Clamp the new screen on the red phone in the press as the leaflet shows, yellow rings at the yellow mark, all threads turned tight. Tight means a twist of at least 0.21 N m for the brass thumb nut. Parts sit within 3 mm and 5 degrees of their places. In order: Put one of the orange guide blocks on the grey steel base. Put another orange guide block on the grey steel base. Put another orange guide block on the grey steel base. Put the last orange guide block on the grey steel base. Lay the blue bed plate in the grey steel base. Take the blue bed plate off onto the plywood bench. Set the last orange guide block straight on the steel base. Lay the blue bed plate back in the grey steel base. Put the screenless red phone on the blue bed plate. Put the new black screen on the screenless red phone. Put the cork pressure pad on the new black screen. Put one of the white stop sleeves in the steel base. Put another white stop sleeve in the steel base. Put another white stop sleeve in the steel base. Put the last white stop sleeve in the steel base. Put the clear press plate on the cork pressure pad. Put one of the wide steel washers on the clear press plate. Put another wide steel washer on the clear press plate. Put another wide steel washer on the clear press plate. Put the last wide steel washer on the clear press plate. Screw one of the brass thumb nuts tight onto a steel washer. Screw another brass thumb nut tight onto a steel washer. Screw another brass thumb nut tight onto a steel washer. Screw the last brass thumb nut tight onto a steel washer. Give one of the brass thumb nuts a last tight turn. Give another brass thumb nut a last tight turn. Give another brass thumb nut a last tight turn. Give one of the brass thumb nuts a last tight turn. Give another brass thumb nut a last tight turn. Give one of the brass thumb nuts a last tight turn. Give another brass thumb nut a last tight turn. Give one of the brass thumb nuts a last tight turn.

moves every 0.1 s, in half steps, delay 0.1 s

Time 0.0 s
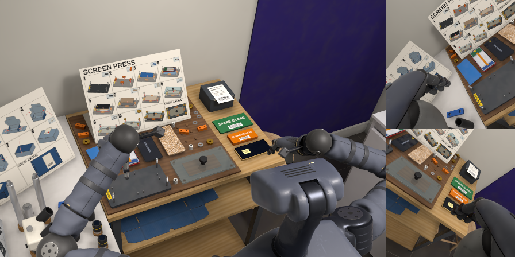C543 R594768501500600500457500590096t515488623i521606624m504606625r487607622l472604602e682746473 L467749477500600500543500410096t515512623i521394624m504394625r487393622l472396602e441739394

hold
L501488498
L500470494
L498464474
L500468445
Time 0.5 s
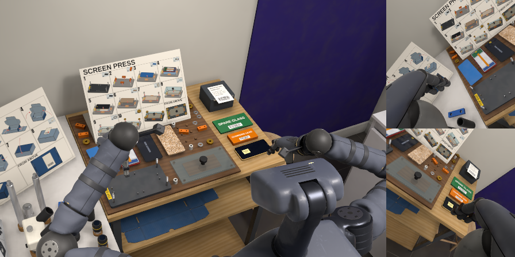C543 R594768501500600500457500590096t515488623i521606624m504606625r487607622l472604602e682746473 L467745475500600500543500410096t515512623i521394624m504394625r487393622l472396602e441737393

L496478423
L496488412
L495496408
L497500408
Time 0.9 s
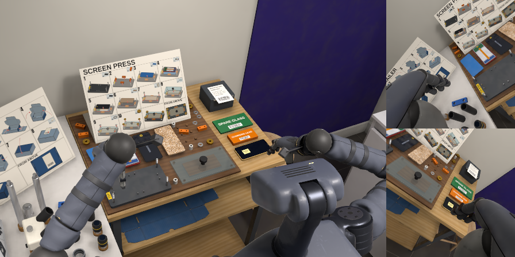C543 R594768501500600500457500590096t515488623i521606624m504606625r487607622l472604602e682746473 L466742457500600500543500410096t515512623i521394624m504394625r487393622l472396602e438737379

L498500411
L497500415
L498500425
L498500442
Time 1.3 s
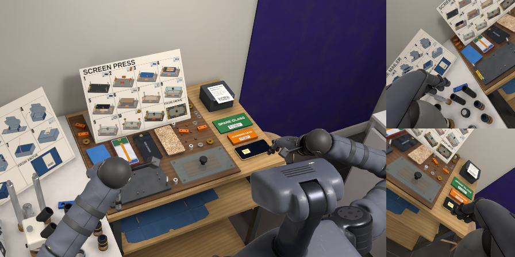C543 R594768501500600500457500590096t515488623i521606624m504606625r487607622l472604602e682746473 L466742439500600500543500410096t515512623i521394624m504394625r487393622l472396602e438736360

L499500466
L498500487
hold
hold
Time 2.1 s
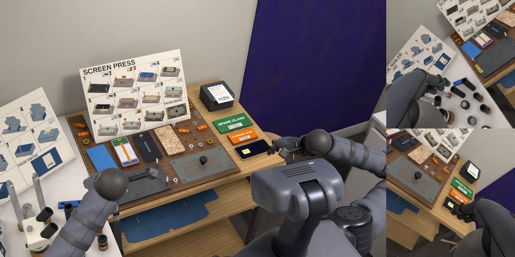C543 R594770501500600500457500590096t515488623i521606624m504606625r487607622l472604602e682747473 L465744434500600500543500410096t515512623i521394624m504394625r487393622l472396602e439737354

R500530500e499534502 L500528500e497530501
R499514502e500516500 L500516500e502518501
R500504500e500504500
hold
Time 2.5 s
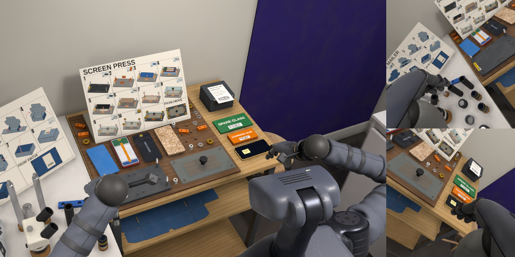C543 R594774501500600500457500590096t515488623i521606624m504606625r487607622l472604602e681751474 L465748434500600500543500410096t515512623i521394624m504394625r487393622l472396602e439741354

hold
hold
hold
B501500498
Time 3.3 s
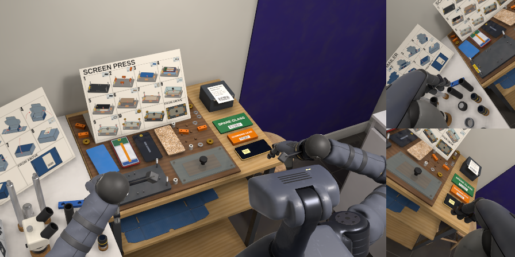C543 R596774503500600500459500591096t515488623i521606624m504606625r487607622l472604602e683751473 L466748439500600500541500409096t515512623i521394624m504394625r487393622l472396602e437741359

B509500486
B507500488
B505500491
hold
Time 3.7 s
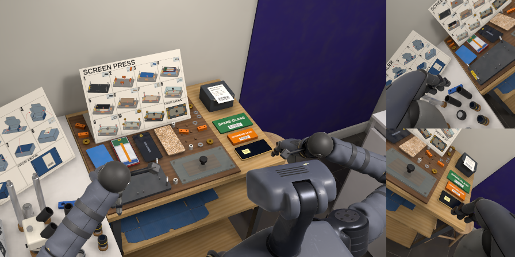C543 R599774505500600500462500593096t515488623i521606624m504606625r487607622l472604602e685751472 L467748446500600500537500407096t515512623i521394624m504394625r487393622l472396602e435741367

hold
hold
B500500500
hold
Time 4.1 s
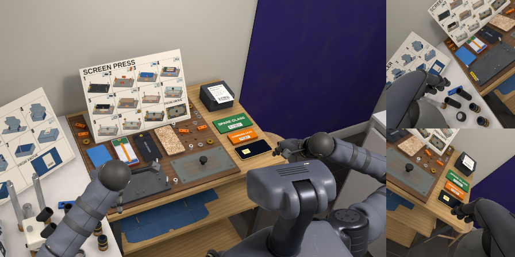C543 R599774505500600500463500593096t515488623i521606624m504606625r487607622l472604602e685751472 L467748446500600500537500407096t515512623i521394624m504394625r487393622l472396602e435741368

hold
hold
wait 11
E498504
E490522
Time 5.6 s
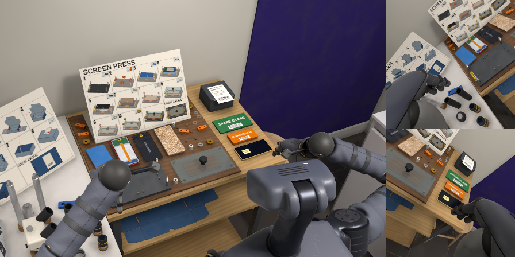C543 R599774505500600500463500593096t515488623i521606624m504606625r487607622l472604602e685751472 L467748446500600500537500407096t515512623i521394624m504394625r487393622l472396602e435741368

E479545
E471561
E474556
hold
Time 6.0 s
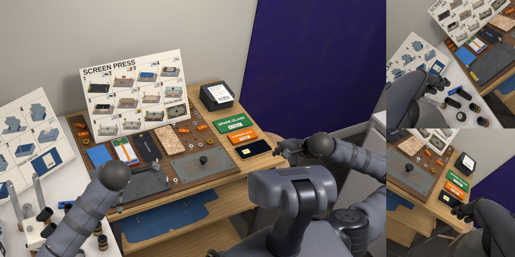C543 R599774505500600500463500593096t515488623i521606624m504606625r487607622l472604602e685751472 L467748446500600500537500407096t515512623i521394624m504394625r487393622l472396602e435741368

hold
hold
hold
hold
hold
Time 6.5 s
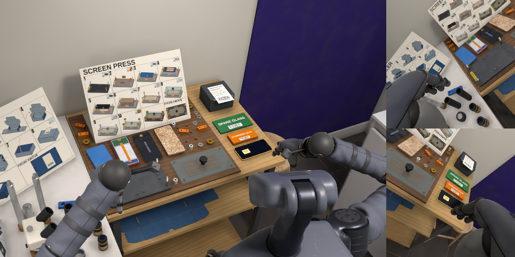C543 R599774505500600500463500593096t515488623i521606624m504606625r487607622l472604602e685751472 L467748446500600500537500407096t515512623i521394624m504394625r487393622l472396602e435741368

hold
Rm500499500
Ri498500500m500488501r500494501l500499500
Ri496500500m500457488r500467498l502482507
Ri495500500m502442464r502438474l505451500
Rm502455454r502444453l507437475
Ri498500500m502479464r503468451l505455455
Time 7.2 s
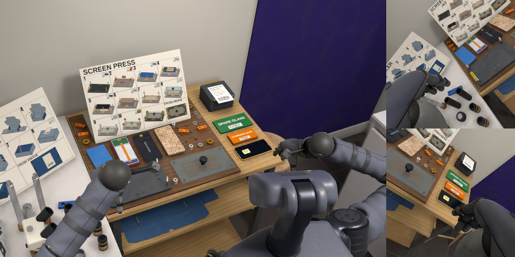C543 R599774505500600500463500593077t515488623i517605624m504554603r487557610l474570608e685751472 L467748446500600500537500407096t515512623i521394624m504394625r487393622l472396602e435741368

Rm501495484r502492471l503483458
Rm500498493r500499490l500499479
Rm500500496l501500496
Rm500500497r500501496l501500497 E505502
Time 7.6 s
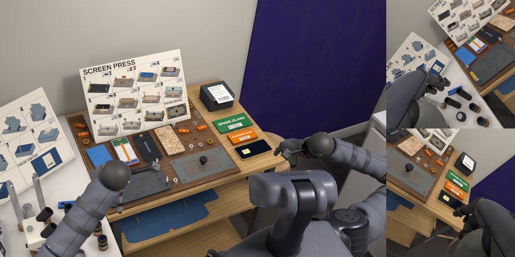C543 R599774505500600500463500593072t515488623i516605624m506544576r490540570l478539562e685751472 L467748446500600500537500407096t515512623i521394624m504394625r487393622l472396602e435741368

Rr500500498l501500498 E525508
Rr500500498 E556518
Rr500500499l500500499 E591529
E620539
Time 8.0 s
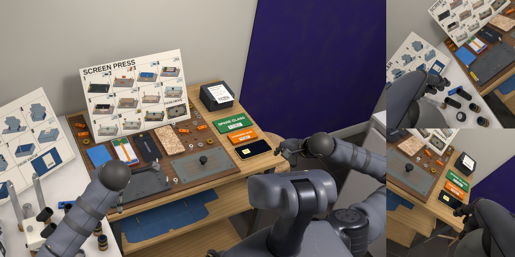C543 R599774505500600500463500593072t515488623i516605624m506544575r490540567l479539560e685751472 L467748446500600500537500407096t515512623i521394624m504394625r487393622l472396602e435741368

E639545
E645548
E639545
E620539
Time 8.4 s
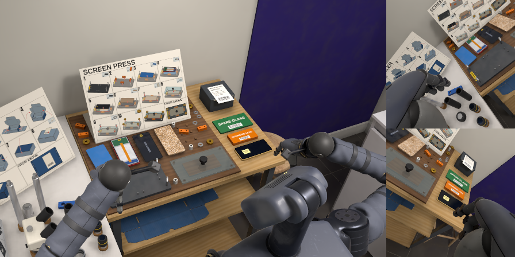C543 R599774505500600500463500593072t515488623i516605624m506544575r490540567l479539559e685751472 L467748446500600500537500407096t515512623i521394624m504394625r487393622l472396602e435741368

E591529
E555518
hold
hold
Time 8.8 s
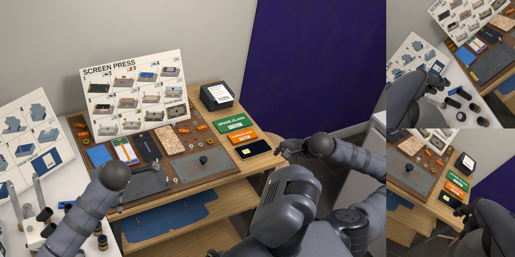C543 R599774505500600500463500593072t515488623i516605624m506544575r490540567l479539559e685751472 L467748446500600500537500407096t515512623i521394624m504394625r487393622l472396602e435741368

hold
hold
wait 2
E498499
E484495
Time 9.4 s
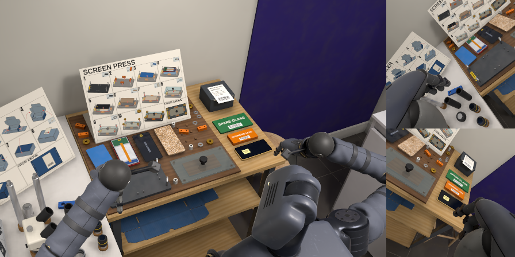C543 R599774505500600500463500593072t515488623i516605624m506544575r490540567l479539559e685751472 L467748446500600500537500407096t515512623i521394624m504394625r487393622l472396602e435741368

E457486
E423475
E391465
E367457
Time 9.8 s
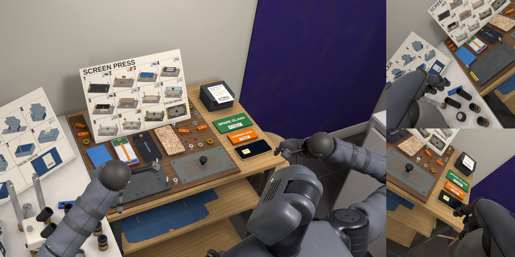C543 R599774505500600500463500593072t515488623i516605624m506544575r490540567l479539559e685751472 L467748446500600500537500407096t515512623i521394624m504394625r487393622l472396602e435741368

E355453
E357453
E371458
E396466
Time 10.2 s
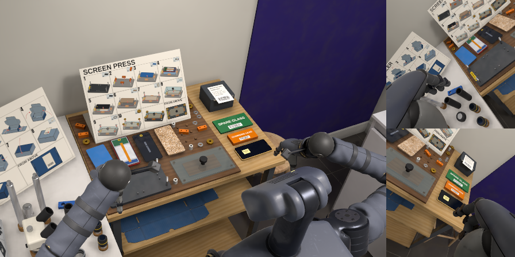C543 R599774505500600500463500593072t515488623i516605624m506544575r490540567l479539559e685751472 L467748446500600500537500407096t515512623i521394624m504394625r487393622l472396602e435741368

E431478
hold
hold
hold
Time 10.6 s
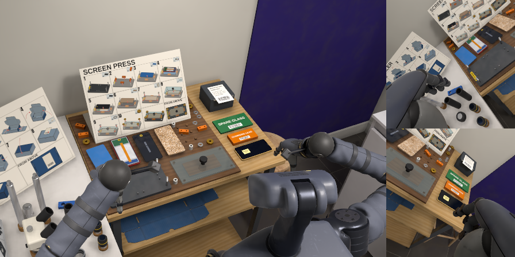C543 R599774505500600500463500593072t515488623i516605624m506544575r490540567l479539559e685751472 L467748446500600500537500407096t515512623i521394624m504394625r487393622l472396602e435741368

hold
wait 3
B500500498
B500500494
B500500490
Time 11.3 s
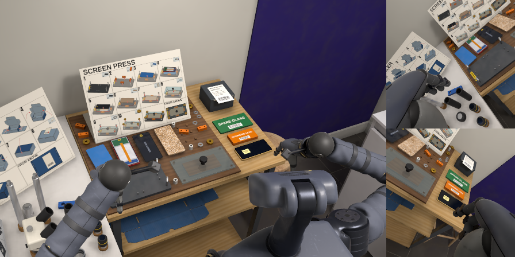C543 R600774505500600500463500593072t515488623i516605624m506544575r490540567l479539559e686751471 L467748446500600500537500407096t515512623i521394624m504394625r487393622l472396602e435741369

B500500488
B500500490
hold
hold
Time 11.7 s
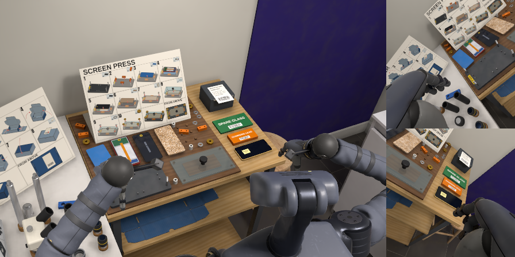C543 R603774504500600500466500594072t515488623i516605624m506544575r490540567l479539559e688751468 L469748450500600500534500406096t515512623i521394624m504394625r487393622l472396602e435741372

hold
hold
hold
hold
hold
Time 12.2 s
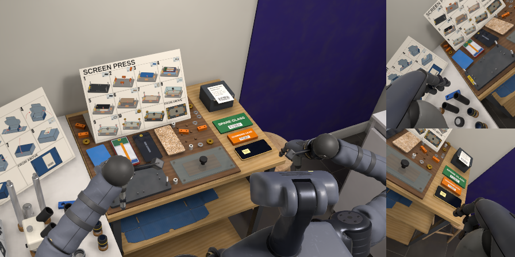C543 R603774504500600500466500594072t515488623i516605624m506544575r490540567l479539559e688751468 L469748450500600500534500406096t515512623i521394624m504394625r487393622l472396602e435741372

hold
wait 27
B498500500
B490500500
B478500500
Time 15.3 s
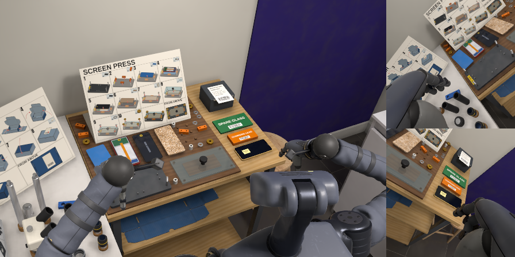C543 R603774503500600500466500594072t515488623i516605624m506544575r490540567l479539559e688751467 L469748449500600499534499406096t515512623i521394624m504394625r487393622l472396602e435741371

B472500500
B478500500
B490500498
B499500490
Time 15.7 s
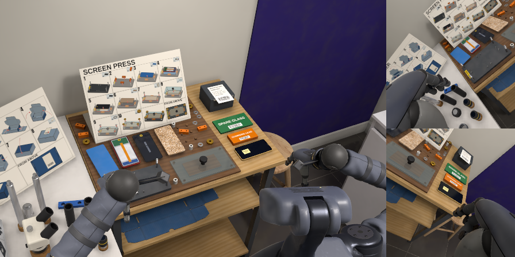C543 R607773493500600501466499594072t515488623i516605624m506544575r490540567l479539559e692751458 L473747438500600501534501406096t515512623i521394624m504394625r487393622l472396602e438741363

B501500478
B501500464
R507496492 L506496494 B500500453
B500500443
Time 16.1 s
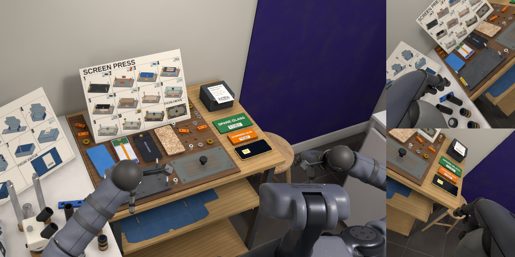C543 R618774491500600500475500597072t515488623i516605624m506544575r490540567l479539559e699751448 L480748450500600500525500403096t515512623i521394624m504394625r487393622l472396602e438741377

B500500434
R500502504 B500500428
L500500502 B500500424
B500500423
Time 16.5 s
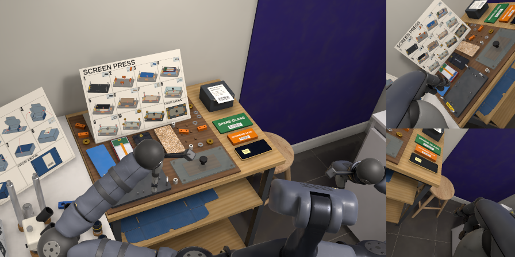C543 R642774481500600500496500600072t515488623i516605624m506544575r490540567l479539559e712751421 L498748470500600500504500400096t515512623i521394624m504394625r487393622l472396602e442741406

L502498498 B500500424
B500500428
B500500433
B500500441
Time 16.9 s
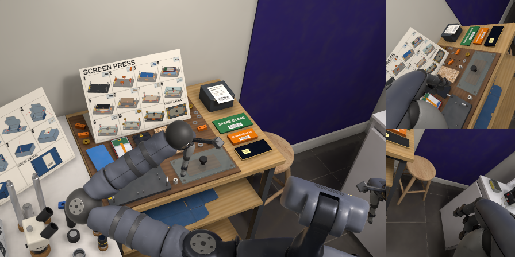C543 R664774464500600500517500598072t515488623i516605624m506544575r490540567l479539559e720751391 L521748485500600500482500402096t515512623i521394624m504394625r487393622l472396602e453741436

B500500451
B500500462
R498500501 L497500499 B500500474
B500500487
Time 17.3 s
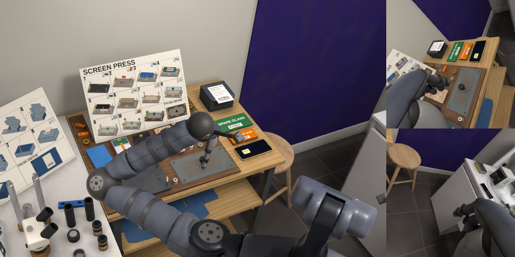C543 R675774453500600500529500596072t515488623i516605624m506544575r490540567l479539559e721751374 L535748491500600500471500404096t515512623i521394624m504394625r487393622l472396602e461741450

R497500502 L497500499 B501500500
L497500499 B505500510
B510500520
B515500529
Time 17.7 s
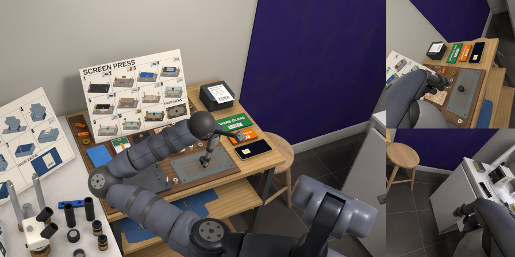C543 R673774457500600500527500596072t515488623i516605624m506544575r490540567l479539559e721751379 L533747492500600500473500404096t515512623i521394624m504394625r487393622l472396602e460741450

R499502505 L499502503 B519501537
B523501545
B527501551
L498500501 B531502557
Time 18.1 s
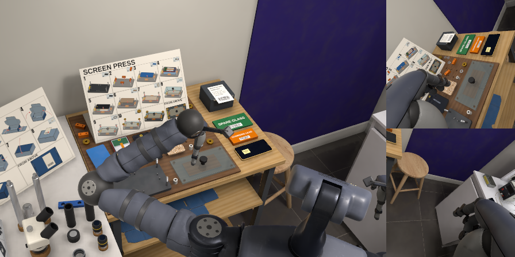C543 R664774478500600500515500599072t515488623i516605624m506544575r490540567l479539559e721751407 L520747494500600500485500401096t515512623i521394624m504394625r487393622l472396602e453741443

R499500503 B534502565
B537502570
L496502501 B540503573
B542503578
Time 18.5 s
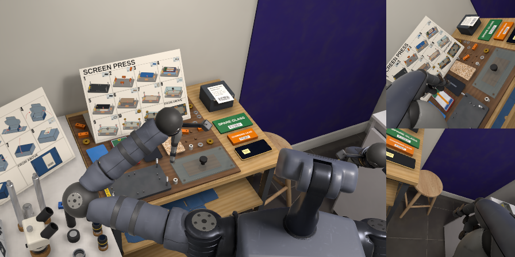C543 R643774509500600500494500600072t515488623i516605624m506544575r490540567l479539559e714752451 L500747495500600500506500400096t515512623i521394624m504394625r487393622l472396602e445741430

B543503580
B543503581
B544504583
B544504583
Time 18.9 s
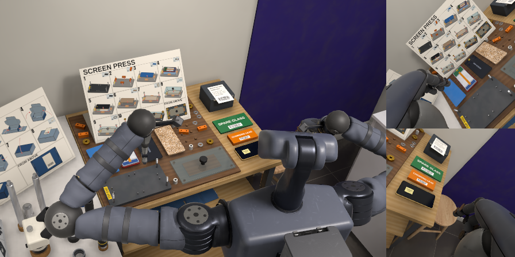C543 R612774539500600500470500595072t515488623i516605624m506544575r490540567l479539559e694752500 L475748490500600500530500405096t515512623i521394624m504394625r487393622l472396602e438741414

L498500498 B543504580
B542503577
B540503574
B538503571
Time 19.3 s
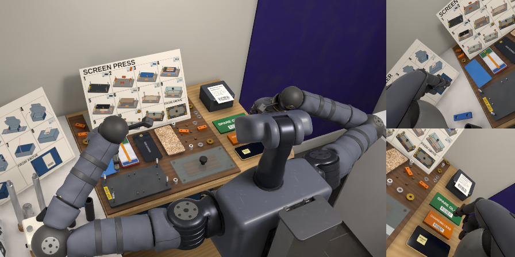C543 R574774560500600500448500585072t515488623i516605624m506544575r490540567l479539559e664752542 L454748480500600500552500414096t515512623i521394624m504394625r487393622l472396602e436741397

B536503567
B533502560
L500500500 B529502553
B525502547
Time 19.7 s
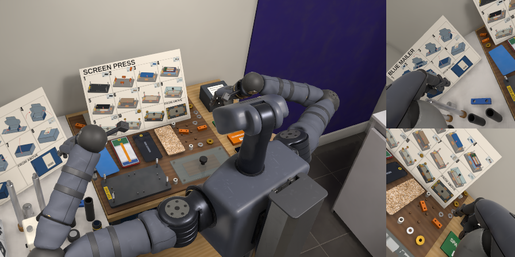C543 R542774570500600500433500574072t515488623i516605624m506544575r490540567l479539559e634752569 L439748469500600500567500426096t515512623i521394624m504394625r487393622l472396602e437741384

B521502540
R504498498 B517501531
B512501522
L503498502 B507501514
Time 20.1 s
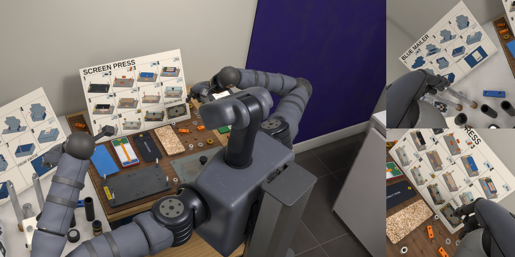C543 R525774573500600500426500567072t515488623i516605624m506544575r490540567l479539559e617751580 L432748462500600500574500433096t515512623i521394624m504394625r487393622l472396602e438741377

R504500501 B503501507
hold
hold
hold
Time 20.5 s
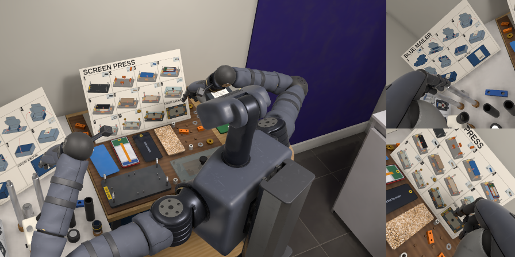C543 R524774573500600500425500567072t515488623i516605624m506544575r490540567l479539559e615751581 L432747461500600500575500433096t515512623i521394624m504394625r487393622l472396602e438741377

hold
hold
hold
hold
R502506504t500508501i499492501 B500500500
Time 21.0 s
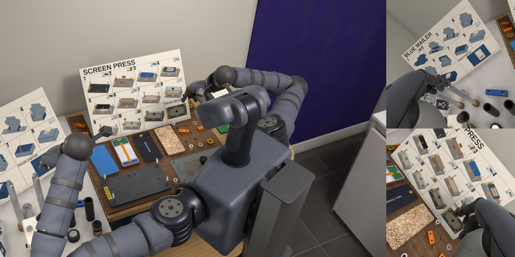C543 R524774573500600500425500566072t515488623i516605624m506544575r490540567l479539559e615751581 L431748461500600500575500433096t515512623i521394624m504394625r487393622l472396602e438741377

R505516511t500512501i499489501
R508526517500506500500t500513501i500488501
R511534522500510500500t500512500i500487500
R512540528500512500500t500513500i500487500
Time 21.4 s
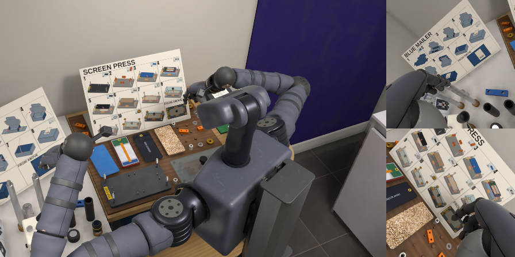C543 R525778575500600500427500568053t515500624i515593625m506544575r490540567l479539559e619751580 L431748461500600500575500433096t515512623i521394624m504394625r487393622l472396602e438741377

R513546531500514500500t500513500i500487500
R515548532500516500500t500513500i500487500
R515548532500516500500t500511500i500488500
R515546532502516501500t500509500i500489500
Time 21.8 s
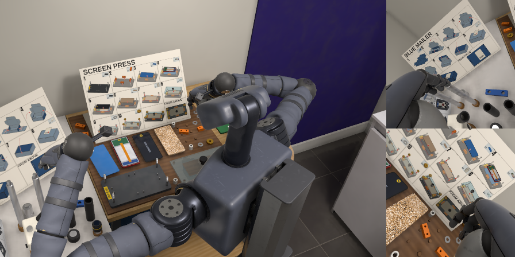C543 R528788582500600499435501576030t515515624i515576625m506544575r490540567l479539559e624751577 L431748461500600500575500433096t515512623i521394624m504394625r487393622l472396602e438741377

R515548532502516501500t500508500i500495500
R515548532500516500500t500502500i500496500
R515548532500516500500t500503500
R515548532500516500500t500502499i500496499r500500499
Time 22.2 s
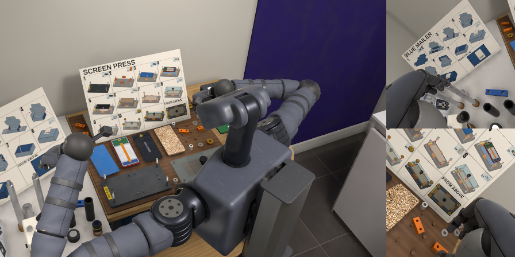C543 R531798589500600499444500583018t515523624i515569625m506544574r490540567l479539559e626751576 L431748461500600500575500433096t515512623i521394624m504394625r487393622l472396602e438741377

R515546532500516500500t501513497i502486497m500500498r500500497l500501498
R514542529502514501500t500503499i500497499m500500499r500500499l500501500
R510536524502512501500t501510498i501491498m500500498r500501498l500500499
R508528517500510500500t499495502i498508502m500500501r500500501l500500501
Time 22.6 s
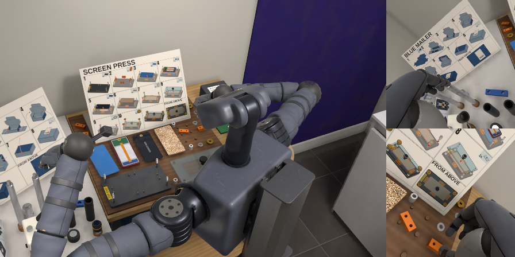C543 R534808595500600500454500589007t516531623i516561624m506544573r490540565l479540558e627752575 L431748461500600500575500433096t515512623i521394624m504394625r487393622l472396602e438741377

R505520511500506500500i499507502
R503510507
Rr500500501
hold
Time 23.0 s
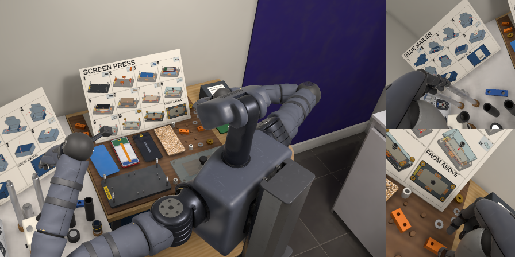C543 R535812598499600500457500590014t515527625i515567626m506544574r490540566l478539559e626753575 L431748461500600500575500433096t515512623i521394624m504394625r487393622l472396602e438741377

hold
R504522498501498498500
R508544496
R506546495
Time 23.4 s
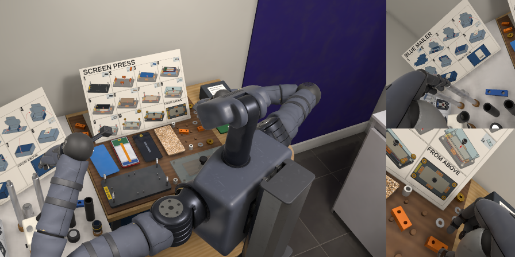C543 R535816597500600500456500590014t515526625i515567626m506544574r490540566l478539559e627754575 L431748461500600500575500433096t515512623i521394624m504394625r487393622l472396602e438741377

R503532499
R500520500
R500514500
hold
